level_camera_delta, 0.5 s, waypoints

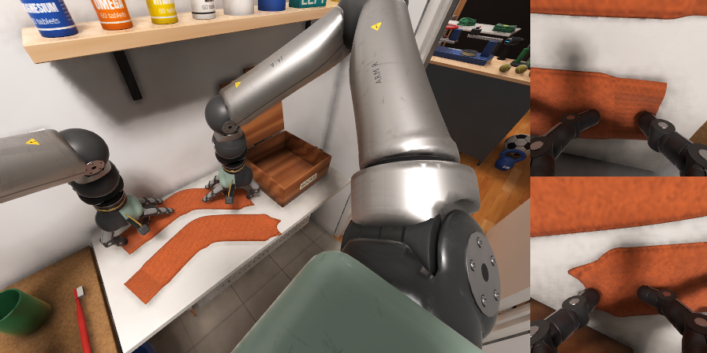R -78 509 450, 1 98 18, -100 0 2, 35, tips 0 -28 145, 23 102 129, 0 25 146, -23 102 129. L -351 508 315, -15 98 10, -57 0 -82, 35, tips 0 27 144, 23 -102 129, 0 -25 146, -23 -102 129. Base. Camera 1367, 0 69 72, 100 0 0

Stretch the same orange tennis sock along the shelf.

R499503500499500500498t500502500i500500500m500498501r500500500 L501504500500500499499t500498501i500500500m500502501r500500500 B500500500
